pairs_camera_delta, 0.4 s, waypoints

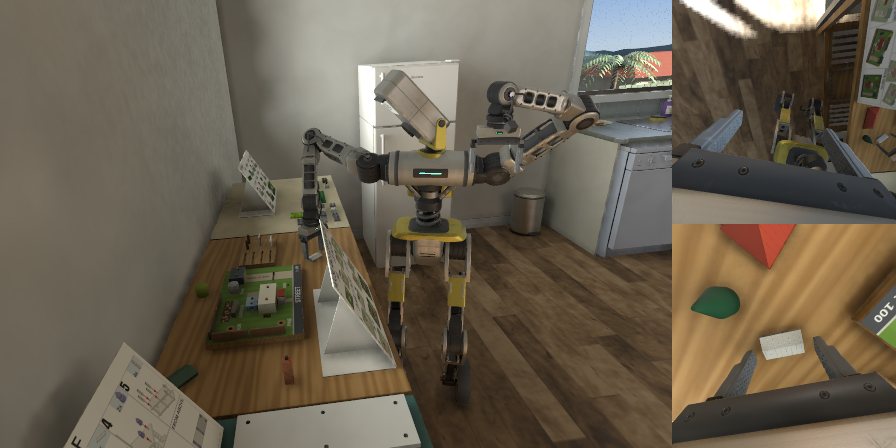R -89 111 1623, 5 92 39, -63 33 -71, 79. L 459 -161 1171, 5 92 39, -97 -4 23, 110. Base. Camera 1540, -5 -92 -39

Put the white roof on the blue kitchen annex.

R: position x=+1 y=+15 z=+6 rotation rx=+0.0 ry=+0.3 rz=-0.1 | L: position x=+0 y=+0 z=+0
